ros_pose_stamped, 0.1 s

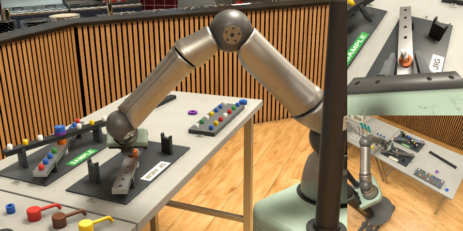R 506 324 870, 63 -47 -62, -60 -80 0, 42. Base. Camera -646 965 1422, 78 -54 -33, -58 -81 -4
pose: {position: {x: 0.5058, y: 0.3242, z: 0.8703}, orientation: {x: 0.853, y: -0.284, z: 0.416, w: 0.138}}
gripper: {position: 0.0418}
base: {forward: 0.0000, left: 0.0000, turn_left: 0.000}

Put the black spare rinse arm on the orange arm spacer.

pose: {position: {x: 0.5175, y: 0.3176, z: 0.8976}, orientation: {x: 0.855, y: -0.277, z: 0.418, w: 0.134}}
